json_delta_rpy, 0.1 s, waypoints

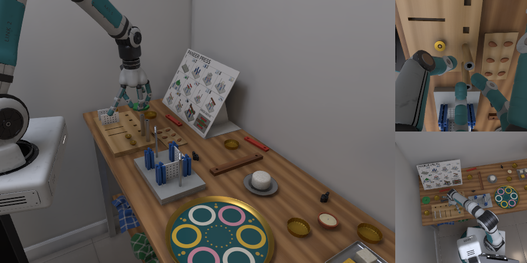R 388 368 971, 4 2 -100, 80 -60 2, 29, tips 0 -23 147, 110 -35 132, 13 18 147, -13 18 147, -110 -36 131. Base. Camera 340 -638 1416, 24 84 -49, 96 -26 3

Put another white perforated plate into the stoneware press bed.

{"arm": {"position": {"x": -100.0, "y": 120.6, "z": -49.7}, "rotation": {"roll": -1.2, "pitch": 2.2, "yaw": -35.4}, "grip": 0.19, "thumb": {"thumb_x": 0.0, "thumb_y": -0.8, "thumb_z": 0.0}, "index": {"index_x": 4.4, "index_y": -1.4, "index_z": -4.4}, "middle": {"middle_x": 0.8, "middle_y": 0.0, "middle_z": 0.5}, "ring": {"ring_x": -0.5, "ring_y": -0.3, "ring_z": 0.0}, "little": {"little_x": -3.6, "little_y": -0.8, "little_z": -3.8}}, "base": {"forward": 0.0, "left": -0.5, "turn_left": 0.0}}
